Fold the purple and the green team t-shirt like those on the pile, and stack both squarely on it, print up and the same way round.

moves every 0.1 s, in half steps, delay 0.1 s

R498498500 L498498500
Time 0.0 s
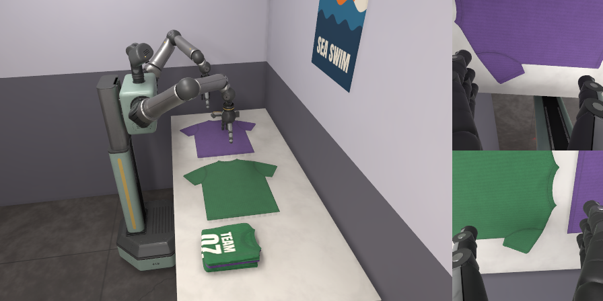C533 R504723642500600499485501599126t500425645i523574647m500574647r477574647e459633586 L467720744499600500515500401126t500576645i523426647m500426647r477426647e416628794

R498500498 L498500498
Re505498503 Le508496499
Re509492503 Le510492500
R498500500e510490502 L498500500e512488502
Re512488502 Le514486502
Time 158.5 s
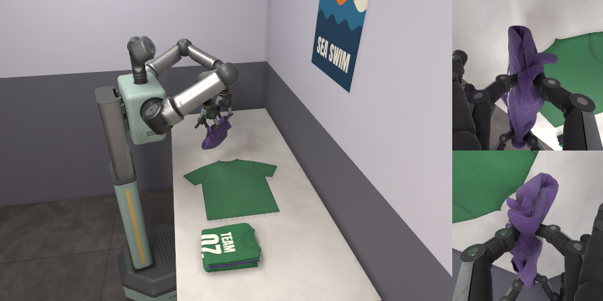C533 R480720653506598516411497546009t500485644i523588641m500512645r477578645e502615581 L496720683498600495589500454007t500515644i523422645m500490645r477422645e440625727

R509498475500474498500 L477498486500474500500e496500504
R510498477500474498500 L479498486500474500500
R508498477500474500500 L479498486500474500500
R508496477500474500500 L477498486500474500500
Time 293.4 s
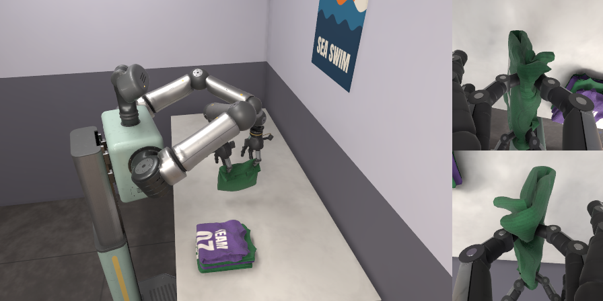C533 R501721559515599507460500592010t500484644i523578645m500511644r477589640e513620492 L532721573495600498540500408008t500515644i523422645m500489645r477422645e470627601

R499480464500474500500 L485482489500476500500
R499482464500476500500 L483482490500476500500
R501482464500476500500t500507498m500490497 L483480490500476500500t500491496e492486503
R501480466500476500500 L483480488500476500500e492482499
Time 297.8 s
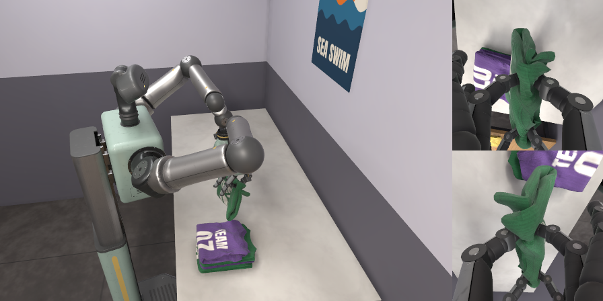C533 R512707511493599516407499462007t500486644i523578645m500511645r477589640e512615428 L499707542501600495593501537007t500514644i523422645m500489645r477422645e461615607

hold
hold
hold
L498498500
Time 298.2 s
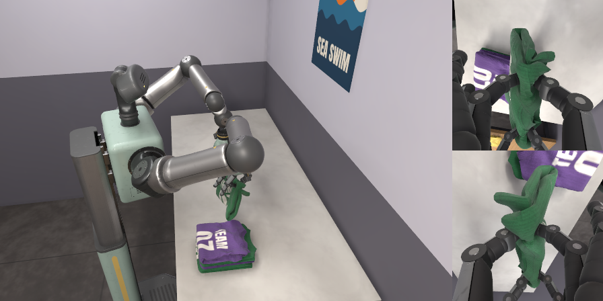C533 R512707511493599516407500462007t500486644i523578645m500511645r477589640e512615428 L499707542501600495593501537007t500514644i523422645m500489645r477422645e460615607

hold
B495499494
B483497481
B467496464
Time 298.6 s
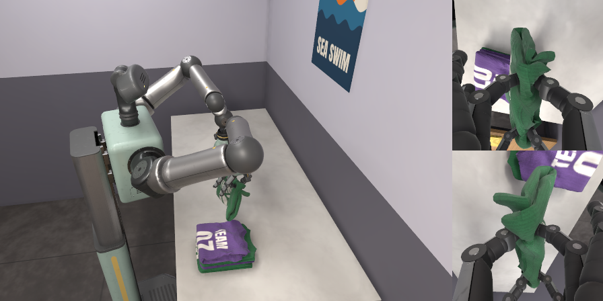C533 R512707510493599515407499463007t500486644i523578645m500511645r477589640e511615427 L499707541501600494593501536007t500514644i523422645m500489645r477422645e461615606

B454494450
B447494443
B449494445
B456494452
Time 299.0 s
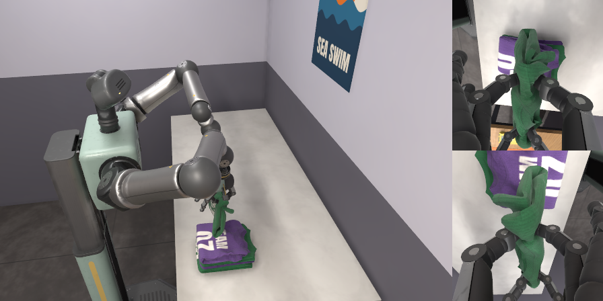C533 R491707482496598517403500478007t500486644i523578645m500511645r477589640e484615404 L483706515501600495598500522007t500514644i523422645m500489645r477422645e458614589

B469496465
B486499484
hold
hold
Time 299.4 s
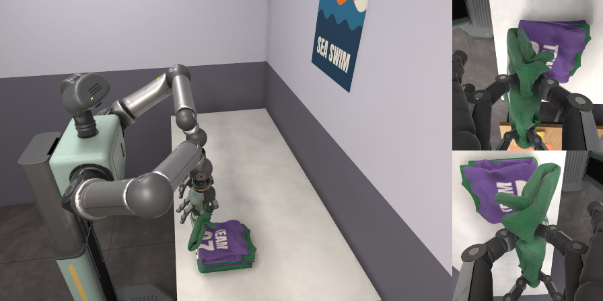C533 R479707470498598517401500486007t500486644i523578645m500511645r477589640e461615390 L474706503500600495599500514007t500514644i523422645m500489645r477422645e454615576

hold
hold
hold
L490496500500500498500
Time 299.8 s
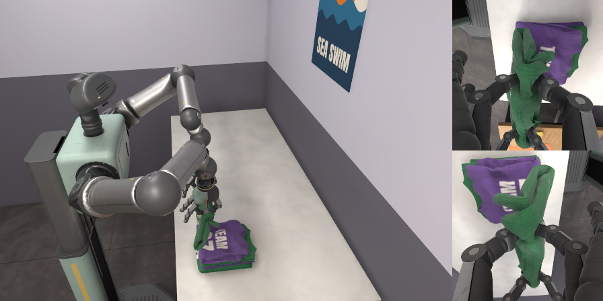C533 R481707470497599517401499486007t500486644i523578645m500511645r477589640e461615390 L476707504500600495599501514007t500514644i523422645m500489645r477422645e455615576

hold
hold
hold
hold
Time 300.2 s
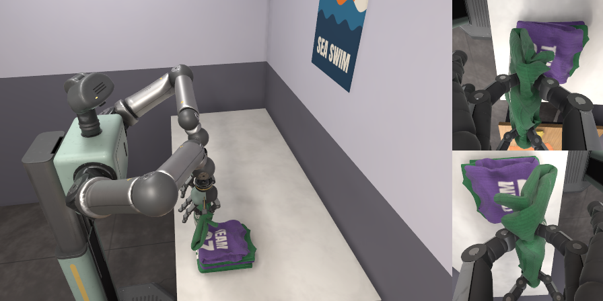C533 R481707470497599517401500486007t500486644i523578645m500511645r477589640e461615389 L476707504500600494599501514007t500514644i523422645m500489645r477422645e454615576

hold
hold
hold
hold
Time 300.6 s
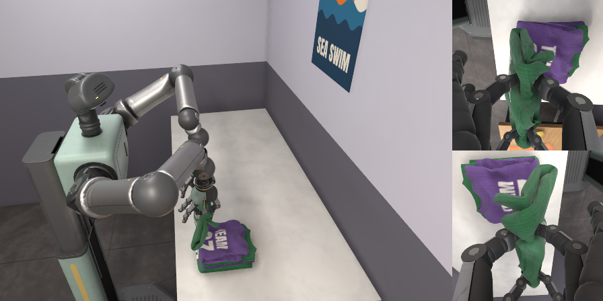C533 R481707470497599517401500486007t500486644i523578645m500511645r477589640e461615389 L475707504500600494599500514007t500514644i523422645m500489645r477422645e454615576

hold
hold
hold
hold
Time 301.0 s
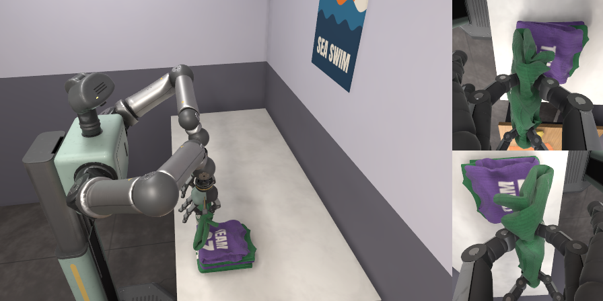C533 R481707470497599517401499486007t500486644i523578645m500511645r477589640e461615389 L476707504500600494599501514007t500514644i523422645m500489645r477422645e454615576

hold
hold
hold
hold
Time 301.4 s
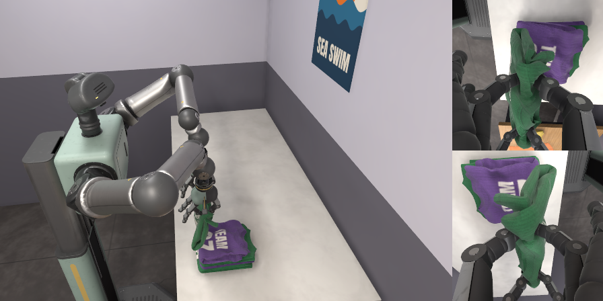C533 R481707470497599517401500486007t500486644i523578645m500511645r477589640e461615389 L476707504500600494599501514007t500514644i523422645m500489645r477422645e454615576

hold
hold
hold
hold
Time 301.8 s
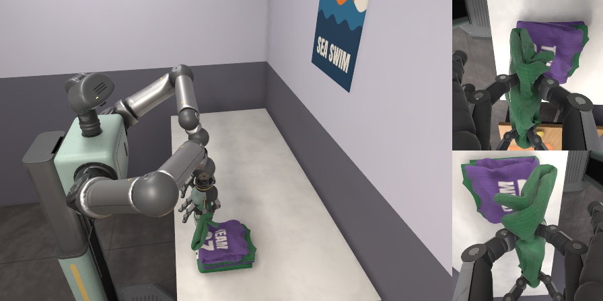C533 R481707470497599517401500486007t500486644i523578645m500511645r477589640e461615389 L476707504500600494599501514007t500514644i523422645m500489645r477422645e454615576

R498500502 L496502501
R498504502 L496504501
R500506502 L498508502
R500508502 L498510502
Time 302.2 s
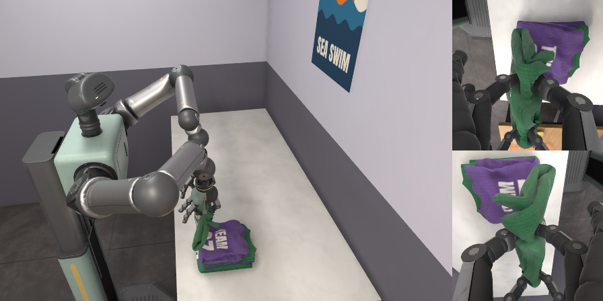C533 R481708470497599517401499486007t500486644i523578645m500511645r477589640e461615390 L475708504500600494599501514007t500514644i523422645m500489645r477422645e455615576

R502512502 L498514502
R502514502 L500516502
R505516503 L500520502
R505518503 L500522502
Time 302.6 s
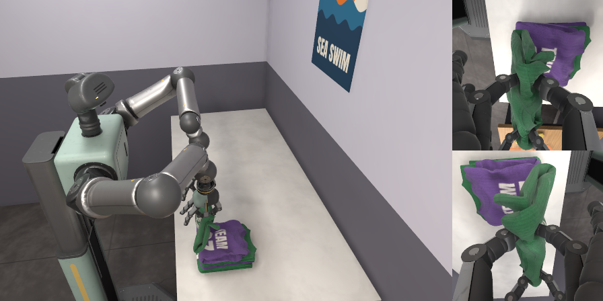C533 R482711470497599517401499486007t500486644i523578645m500511645r477589640e462617390 L476711504500600494599501514007t500514644i523422645m500489645r477422645e456617576

R507520503 L502522502
R509522503 L502522502
R509522503 L503524504
R510522502 L505524503
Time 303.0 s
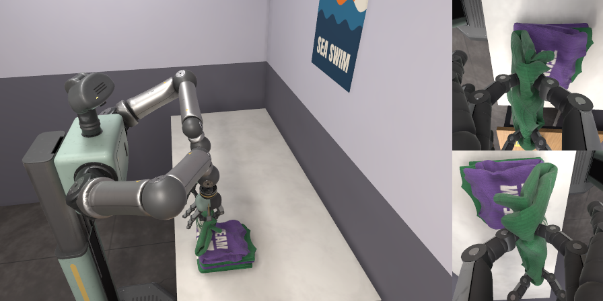C533 R484716471497599517401499486007t500486644i523578645m500511645r477589640e465619391 L477717504500600494599501514007t500514644i523422645m500489645r477422645e457620575

R511520504 L509520503
R511520504 L510518502
R512520502 L513518504
R512520502 L515518506
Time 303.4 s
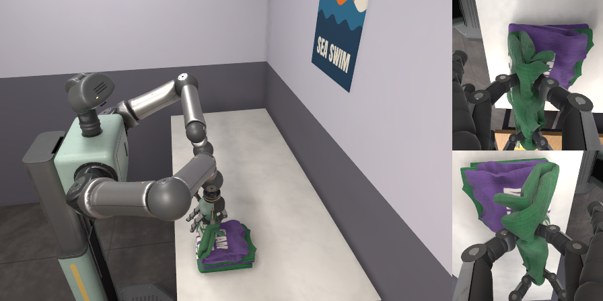C533 R487721471497599517401499486007t500486644i523578645m500511645r477589640e467622393 L479722504500600494599501514007t500514644i523422645m500489645r477422645e459623575

R513518504 L519516505
R515518506e510504515 L521516505
R517518504 L521516505
R517516504 L521516505
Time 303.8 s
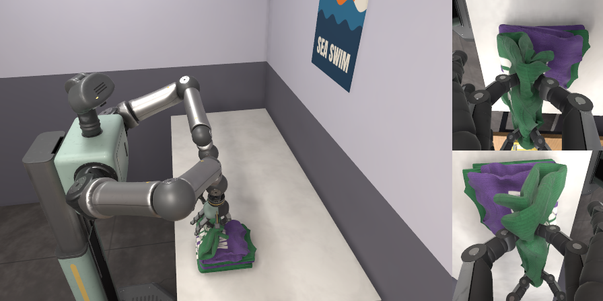C533 R491726472497599517401499486007t500486644i523578645m500511645r477589640e469624395 L484726505500600494599501514007t500514644i523422645m500489645r477422645e460626574

R515516504 L521516505500500498500
R515516506 L519516505
R517516505 L517516505
R517516504 L519516505
